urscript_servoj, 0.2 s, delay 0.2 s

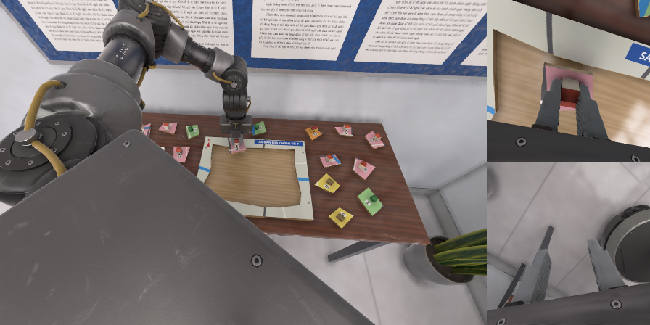R joints 96 71 -123 108 -64 -6 -141, 400 -498 882, 1 0 -100, -100 6 -1, 44. L joints 90 49 -123 101 -57 -6 0, 470 388 841, 0 0 -100, 64 -77 0, 18. Torso joints 787. Base. Head 40 57. Camera 103 44 1469, 41 35 -84, 64 -77 0
servoj([1.6820, 1.2325, -2.1409, 1.8831, -1.1096, -0.1049, -2.4683]) # right
rq_move(154) # right
servoj([1.5638, 0.8613, -2.1431, 1.7577, -1.0033, -0.1112, -0.0067]) # left
rq_move(214) # left
set_torso([0.787])
set_base([0.000, 0.000, 0.0000])
set_head([0.6995, 0.9995])

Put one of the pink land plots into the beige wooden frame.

servoj([1.6811, 1.2329, -2.1412, 1.8823, -1.1084, -0.1047, -2.4693]) # right
servoj([1.5113, 0.8396, -2.1497, 1.7247, -0.9528, -0.1308, -0.0878]) # left
rq_move(227) # left
